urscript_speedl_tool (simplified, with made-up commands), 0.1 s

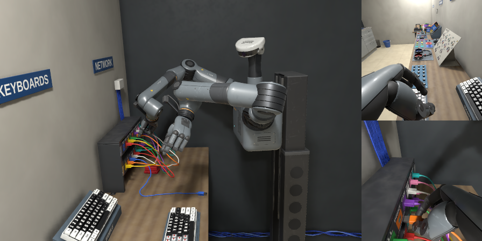R -227 468 1583, -56 82 10, 32 10 94, 0, tips 20 36 124, 25 61 125, 6 44 75, -13 40 67. L -70 384 1080, -53 84 -12, -21 0 98, 9, tips 25 -29 124, 25 -65 124, 6 -43 75, -13 -40 67. Base. Camera 674, -1 25 97, 100 5 0

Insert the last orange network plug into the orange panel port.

right: speedl(in_tool([0.020, -0.005, 0.013, 0.11, -0.08, 0.12]), a=5)
right: rq_move(255)
right: set_thumb([0.000, 0.000, 0.000])
right: set_index([0.000, 0.000, 0.000])
right: set_middle([0.000, 0.000, 0.000])
right: set_ring([0.000, 0.000, 0.000])
left: speedl(in_tool([0.000, 0.000, 0.000, 0.00, 0.00, 0.00]), a=5)
left: rq_move(231)
left: set_thumb([0.000, 0.000, 0.000])
left: set_index([0.000, 0.000, 0.000])
left: set_middle([0.000, 0.000, 0.000])
left: set_ring([0.000, 0.000, 0.000])
set_base([0.000, 0.000, 0.00])
